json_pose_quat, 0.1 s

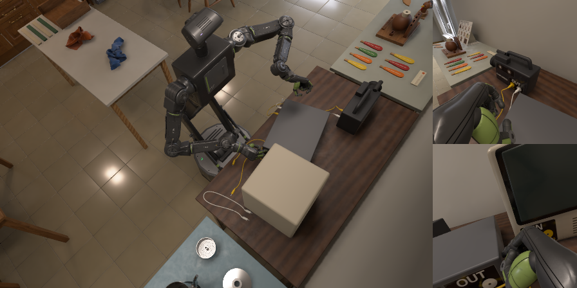R 447 -52 73, 32 79 -52, 95 -28 15, 0, tips 21 44 80, 15 61 128, 6 44 75, -10 41 66, -22 39 60. L 453 295 210, 51 -25 -82, -43 -90 0, 12, tips 18 -28 107, 18 -66 108, 7 -44 74, -10 -40 66, -21 -39 59. Base. Camera 892 -640 1501, -41 27 -87, 73 67 -14
{"right": {"position": [0.447, -0.052, 0.073], "rotation": [0.237, -0.675, -0.551, -0.430], "gripper": 0.000, "thumb": [0.021, 0.044, 0.080], "index": [0.015, 0.061, 0.128], "middle": [0.006, 0.044, 0.075], "ring": [-0.010, 0.041, 0.066], "little": [-0.022, 0.039, 0.060]}, "left": {"position": [0.453, 0.295, 0.210], "rotation": [0.068, 0.931, -0.209, 0.291], "gripper": 0.012, "thumb": [0.018, -0.028, 0.107], "index": [0.018, -0.066, 0.108], "middle": [0.007, -0.044, 0.074], "ring": [-0.010, -0.040, 0.066], "little": [-0.021, -0.039, 0.059]}, "base": [0.000, 0.000, 0.000]}

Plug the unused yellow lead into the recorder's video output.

{"right": {"position": [0.433, -0.021, 0.072], "rotation": [0.256, -0.661, -0.561, -0.428], "index": [0.020, 0.034, 0.119], "little": [-0.022, 0.038, 0.061]}, "left": {"position": [0.453, 0.296, 0.211], "gripper": 0.011, "ring": [-0.010, -0.041, 0.065]}}
